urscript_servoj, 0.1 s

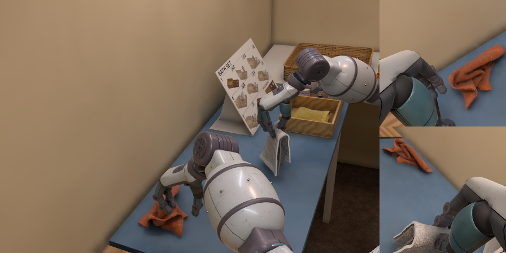R joints 40 43 -18 127 42 -86 22, 612 -224 966, 0 2 -100, 95 32 0, 2, tips 19 40 154, 35 60 154, 6 64 155. L joints 72 45 -56 106 37 -77 51, 759 193 940, 0 0 -100, -100 0 0, 52, tips 21 -22 153, 30 -94 155, 6 -94 155. Torso joints 498. Camera 343 943 1693, 38 -77 -50, -91 -40 -8
servoj([0.7026, 0.7558, -0.3203, 2.2112, 0.7391, -1.4937, 0.3797]) # right
rq_move(251) # right
set_thumb([0.019, 0.040, 0.154]) # right
set_index([0.035, 0.060, 0.154]) # right
set_middle([0.006, 0.064, 0.155]) # right
servoj([1.2493, 0.7927, -0.9835, 1.8582, 0.6459, -1.3454, 0.8985]) # left
rq_move(145) # left
set_thumb([0.021, -0.022, 0.153]) # left
set_index([0.030, -0.094, 0.155]) # left
set_middle([0.006, -0.094, 0.155]) # left
set_torso([0.498])

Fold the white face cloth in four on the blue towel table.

servoj([0.6659, 0.7688, -0.2894, 2.2460, 0.6561, -1.5409, 0.4980]) # right
rq_move(255) # right
set_thumb([0.024, 0.066, 0.145]) # right
set_index([0.028, 0.046, 0.148]) # right
set_middle([0.006, 0.055, 0.151]) # right
servoj([1.2498, 0.7925, -0.9837, 1.8588, 0.6452, -1.3463, 0.8988]) # left
rq_move(144) # left
set_middle([0.006, -0.094, 0.154]) # left
